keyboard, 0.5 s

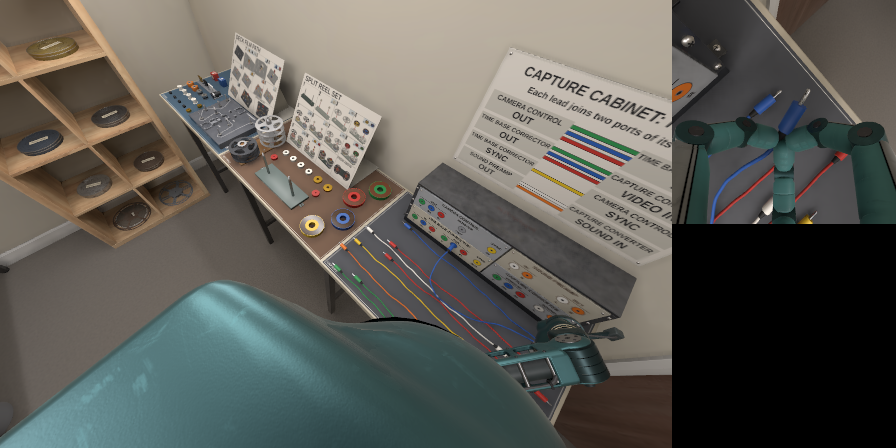R 553 700 61, 38 91 -16, -48 5 -88, 2, tips 0 -15 136, 9 5 135, -2 1 136. Base. Camera 1614, 0 84 55, 100 0 0

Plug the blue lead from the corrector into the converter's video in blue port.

> a58 r8 w55 k24 q37 l9 x2 thumb 0 1 0 middle 0 -1 -1
